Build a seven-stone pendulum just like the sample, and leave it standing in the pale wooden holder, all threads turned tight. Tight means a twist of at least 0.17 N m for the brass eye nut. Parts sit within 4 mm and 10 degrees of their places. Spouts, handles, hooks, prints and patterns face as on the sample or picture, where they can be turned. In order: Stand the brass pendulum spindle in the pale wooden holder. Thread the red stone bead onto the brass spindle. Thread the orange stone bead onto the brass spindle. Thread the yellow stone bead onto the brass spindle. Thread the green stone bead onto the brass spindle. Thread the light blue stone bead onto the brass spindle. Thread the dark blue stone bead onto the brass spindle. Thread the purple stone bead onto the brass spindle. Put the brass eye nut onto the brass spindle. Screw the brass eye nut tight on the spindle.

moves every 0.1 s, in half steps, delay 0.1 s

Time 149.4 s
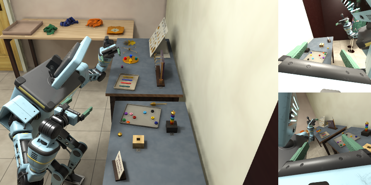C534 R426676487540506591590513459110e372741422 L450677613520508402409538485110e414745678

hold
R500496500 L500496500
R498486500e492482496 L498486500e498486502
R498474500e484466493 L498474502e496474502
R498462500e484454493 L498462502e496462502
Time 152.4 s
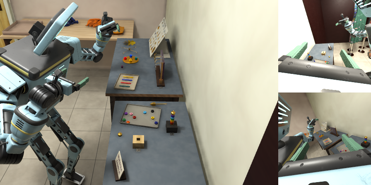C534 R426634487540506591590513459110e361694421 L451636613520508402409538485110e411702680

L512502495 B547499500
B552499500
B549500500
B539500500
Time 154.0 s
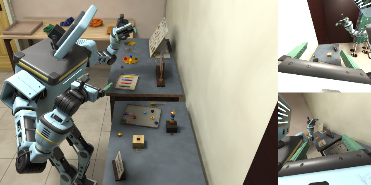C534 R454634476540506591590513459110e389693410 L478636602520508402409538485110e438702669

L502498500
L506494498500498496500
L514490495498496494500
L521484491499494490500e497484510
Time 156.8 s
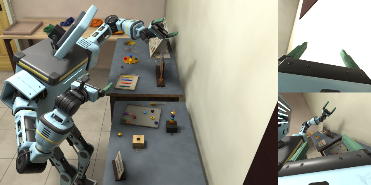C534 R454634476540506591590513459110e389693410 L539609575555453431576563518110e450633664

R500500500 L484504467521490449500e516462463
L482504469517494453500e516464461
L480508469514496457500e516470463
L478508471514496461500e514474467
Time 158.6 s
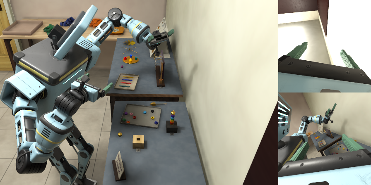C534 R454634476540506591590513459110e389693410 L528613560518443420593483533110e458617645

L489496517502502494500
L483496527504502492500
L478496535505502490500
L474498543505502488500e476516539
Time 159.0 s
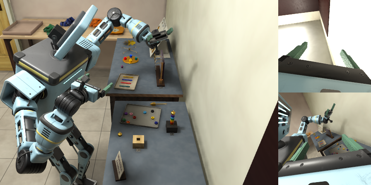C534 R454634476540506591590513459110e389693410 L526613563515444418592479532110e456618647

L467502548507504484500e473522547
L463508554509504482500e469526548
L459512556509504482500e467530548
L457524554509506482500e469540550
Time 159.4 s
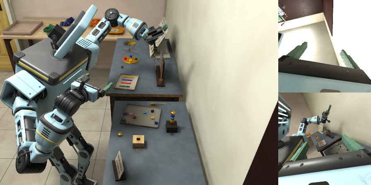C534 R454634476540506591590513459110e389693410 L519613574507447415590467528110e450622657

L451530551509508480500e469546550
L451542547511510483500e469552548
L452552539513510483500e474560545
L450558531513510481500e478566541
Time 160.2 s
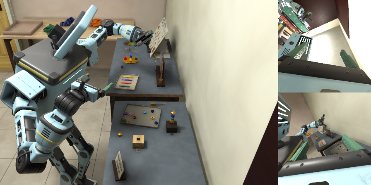C534 R454635476540506591590513459110e389694410 L498634590483464408580441508110e439647675

L463578480517518479500e512574505
L465576472517518479500e520572497
Re506504500 L470572466517518479500e525568489
L472568462517516479500e529558484
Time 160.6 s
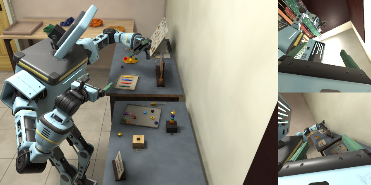C534 R454634476540506591590513459110e389694410 L490650586466479408570429491110e442663676

L472566454519518475500e537556476
L481566453517516479500e535554474
L486550459515512479500e531538476
L486542461513510481500e529530476
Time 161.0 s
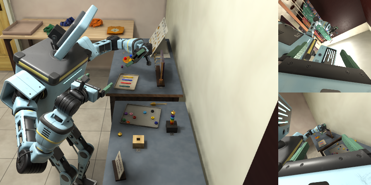C534 R454635476540506591590513459110e389694411 L485664577453496412556421474110e449675672

L488534465511510483500e527522477
L492528471511508485500
L495522476509506486500
L497516482507504490500
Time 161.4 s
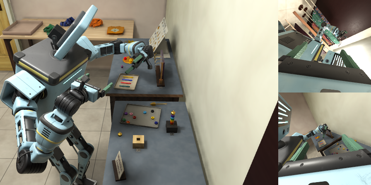C534 R454634476540506591590513459110e389694411 L483672570447511416542417463110e455680667

L499508490504502494500
L498504496
hold
hold
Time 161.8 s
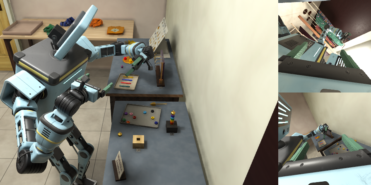C534 R454634476540506591590513459110e389694411 L482674567446516417537417459110e457682665

L502502500500500500460
L510510503506500496460
L520522505512500493460
L532536508523500489460
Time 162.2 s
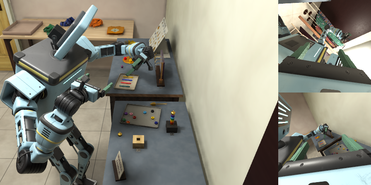C534 R454634476540506591590513459110e389694411 L483675567447518418537417458089e458682664

L544550508531500486460
L549556511535502484470
L549558513535502484500
L549558513535500484500
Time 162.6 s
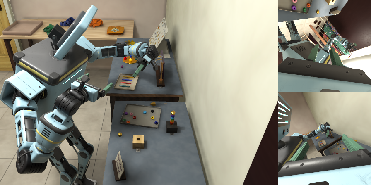C534 R454634476540506591590513459110e389694411 L491685570449540424528424441032e463683659

L549556513537500482500
L549556515537500482500
L551556515535500482500
L551556515535500482500
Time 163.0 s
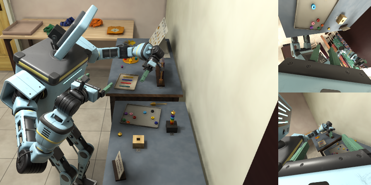C534 R454634476540506591590513459110e389694411 L502697573455565438519440423030e469683653

L551554515537500484500
L551554517537500484500
L553554517535502482500
L553552517535502482500
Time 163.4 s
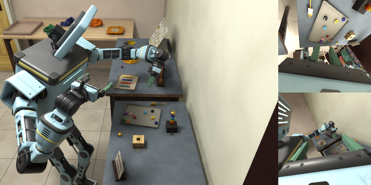C534 R454634476540506591590513459110e389694411 L514709576464584459513461409030e475682645

L551552517535500482500
L553558517535500482500
L553564517535500484500
L549580515529500486500
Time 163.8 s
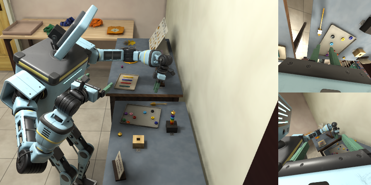C534 R454634476540506591590513459110e389694411 L525721580475595483508484402030e479682637

L541590512521502489500
L528580508510500495500
L516556503
L506530500500500498500
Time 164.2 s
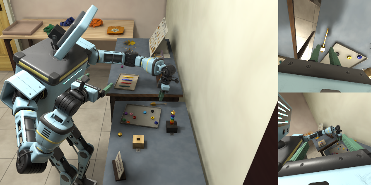C534 R454635476540506591590513459110e389694411 L534738583482598499507500400030e482686629

hold
hold
hold
hold
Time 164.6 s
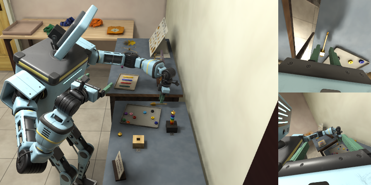C534 R454634476540506591590513459110e389694411 L535742583483598499507500400030e482687629

L502516500
L504532500
L504536500
L504530500
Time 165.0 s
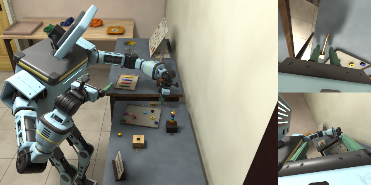C534 R454635476540506591590513459110e389694411 L535746583483598499507500400030e482688628

L502518500
hold
hold
L500500500500500500470
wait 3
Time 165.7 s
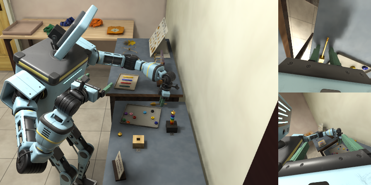C534 R454634476540506591590513459110e389694411 L536749583483598499507500400030e481690627

hold
hold
hold
hold
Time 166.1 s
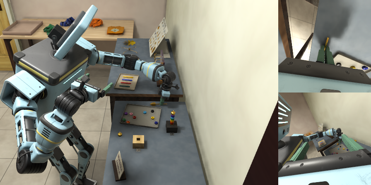C534 R454634476540506591590513459110e389694411 L536749583483598499507500400004e481690627

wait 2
L500480500
L498458498500502500500
L494432492496506496500
L489422481490510491500
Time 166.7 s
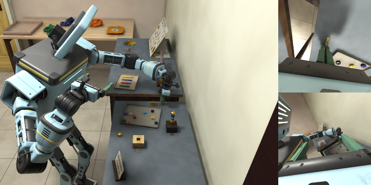C534 R454634476540506591590513459110e389694411 L536745583483599499507500400004e482688628

L482436471485514485500
L476462461481520481500
L472482456479522479500
L474488455479522479500
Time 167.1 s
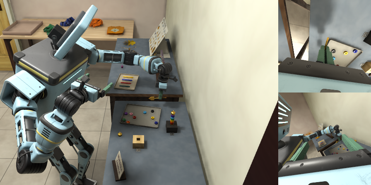C534 R454634476540506591590513459110e389694411 L532732577493599490495490401004e480685635

L472490454479522479500e484502531
L473488452479524479500
L472490454477524477500
L472488454477522477500
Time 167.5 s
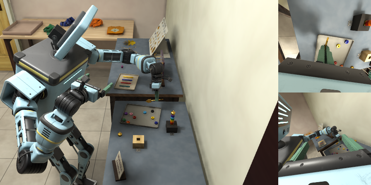C534 R454635476540506591590513459110e389694411 L526730567506597475475477406004e476686641

L472488454479522479500
L473488452479522479500
L470490454479522479500
L470488454477522477500
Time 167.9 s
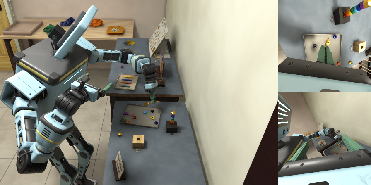C534 R454634476540506591590513459110e389694411 L520728556517589458456469416004e473688646

L470486454477524477500
L468486454479524479500
L470486454479522479500
L470486454477522477500
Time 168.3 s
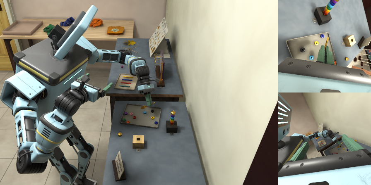C534 R454634476540506591590513459110e389694411 L513725546522577441436465431004e470691649

L468486454477522477500
L468486456479522477500e492510502
L466486456479524479500e494510500
L466486456479524479500e496514496
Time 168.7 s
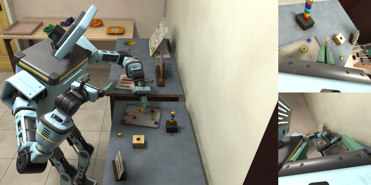C534 R454634476540506591590513459110e389694411 L507722536523563426420468448004e468694649

L464490454479522479500
L466484454477522477500
L466484456477522477500
L466486458479522477500
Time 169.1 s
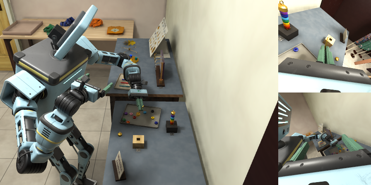C534 R454634476540506591590513459110e389694411 L499719527518546413408476468004e467698648

L464486458479524479500
L464486458479524479500
L466488458479522477500
L468494462481520479500e511508477
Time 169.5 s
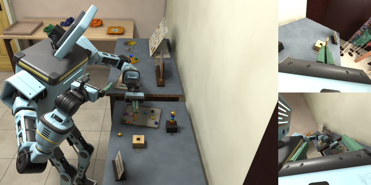C534 R454634476540506591590513459110e389694411 L493716518510531405402487485004e468701644

L475502473485516485500
L487510483491510489500
L492510494
hold
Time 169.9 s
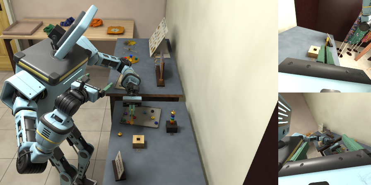C534 R454635476540506591590513459110e389694411 L487716511500518402400499500004e468705640

L500498500
hold
hold
L500500500
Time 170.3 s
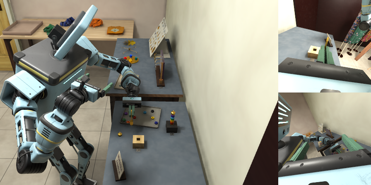C534 R454634476540506591590513459110e389694411 L486717511500517402400500500004e468706640

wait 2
L507502484
L516502465
L527504437
L534508420
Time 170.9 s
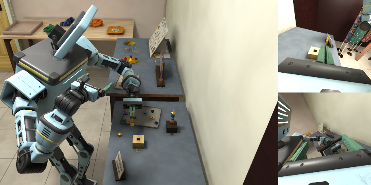C534 R454634476540506591590513459110e389694411 L488717507499517402400500501004e470707636

L535510418
L532512430
L522522455
L511534479
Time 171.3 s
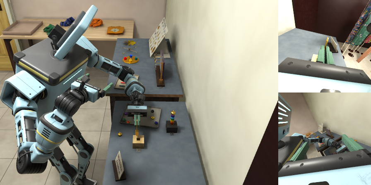C534 R454635476540506591590513459110e389694411 L495719490499517402400500501004e474711619

L504534494
L502526500
L500522500
L500520500
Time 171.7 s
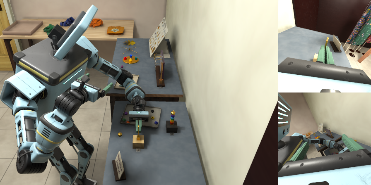C534 R454634476540506591590513459110e389694411 L497726488500517402400500501004e471716614

L500516500
L500514500500500500527
L500510500
hold
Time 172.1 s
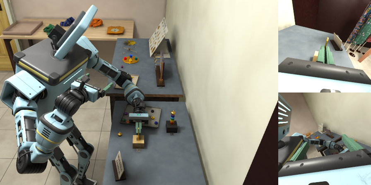C534 R454634476540506591590513459110e389694411 L497729488499517402400500501009e470718614

hold
hold
hold
L499486514
L500472532
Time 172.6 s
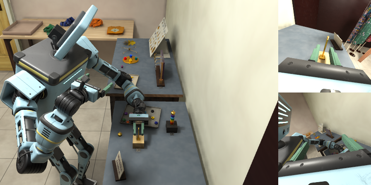C534 R454634476540506591590513459110e389694411 L497730488499518402400500501031e469719614

L501460550502498500500
L499458556504498502500e517450561
L499470546508494504500e527430554
L500490534514490507500e528428540
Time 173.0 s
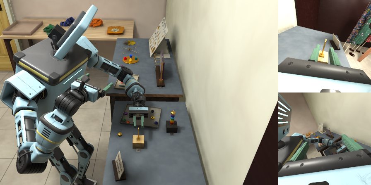C534 R454634476540506591590513459110e389694411 L497722497501519402400500499031e472711624

L498500528516488509500e516450531
L496504528517486511500e499486524
L496510530519482511500
L500510534523480511500
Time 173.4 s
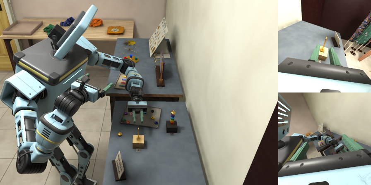C534 R454635476540506591590513459110e389694411 L496721504507530405401494490031e475701631

L500510536525478513500
L500510538527476514500
L498512540527476514500
L498512540527476514500
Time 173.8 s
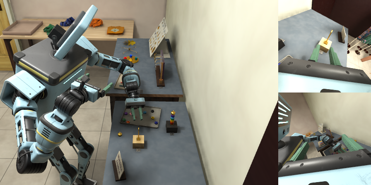C534 R454634476540506591590513459110e389694411 L496724512519548414404489473031e472704634

L496512540527478514500
L496510540527478514500
L496510540527478514500
L494512540527478514500
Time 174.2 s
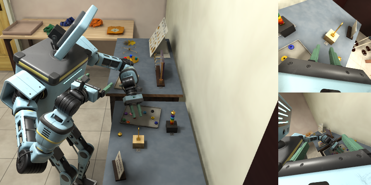C534 R454634476540506591590513459110e389694411 L495726521527566430412487454031e473702635

L492512542527478514500
L492510542527478514500e515480487
L494508542529478514500
L494510544529476514500
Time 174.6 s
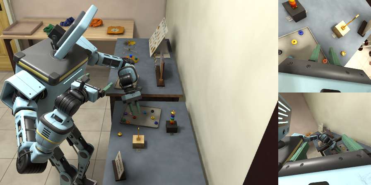C534 R454634476540506591590513459110e389694411 L494728530530581450423490438031e475699633

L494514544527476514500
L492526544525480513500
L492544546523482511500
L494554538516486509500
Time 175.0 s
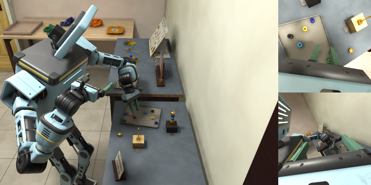C534 R454634476540506591590513459110e389694411 L492731539528592472435497424031e478697630

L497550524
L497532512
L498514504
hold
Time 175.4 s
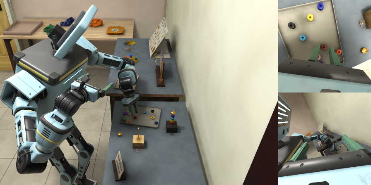C534 R454634476540506591590513459110e389694411 L491741545525595480440499420031e475700632

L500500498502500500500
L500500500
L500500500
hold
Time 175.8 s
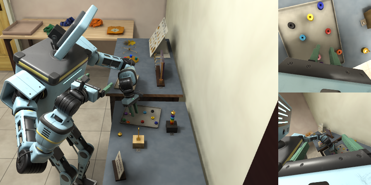C534 R454634476540506591590513459110e389694411 L491742545525595481440500420031e475700632

hold
L513500491
L525500479498502500500
L542500464498502498500
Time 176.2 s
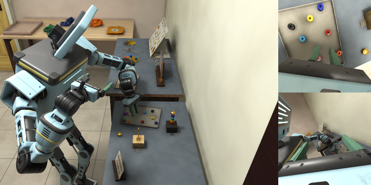C534 R454634476540506591590513459110e389694411 L493742544525595481440500420031e476700631

L554498457
L548498461498502498500
L531500474
L515500487
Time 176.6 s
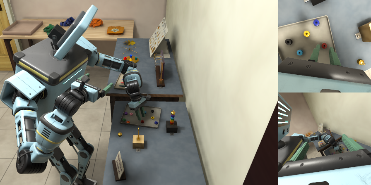C534 R454635476540506591590513459110e389694411 L503742536526594479439500421031e478700623

L506498496
hold
L500500500
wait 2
L500514500
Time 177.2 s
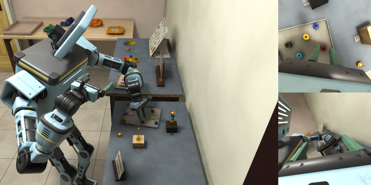C534 R454634476540506591590513459110e389694411 L504742535526594479439500421031e479700622

L500526502
L500530502
L502524500
L500516500
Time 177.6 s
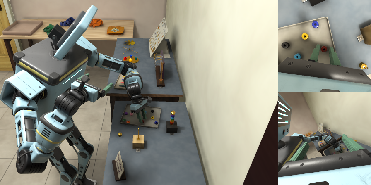C534 R454635476540506591590513459110e389694411 L504746535526594479439500421031e478702622

hold
hold
L500498500500500500469
hold
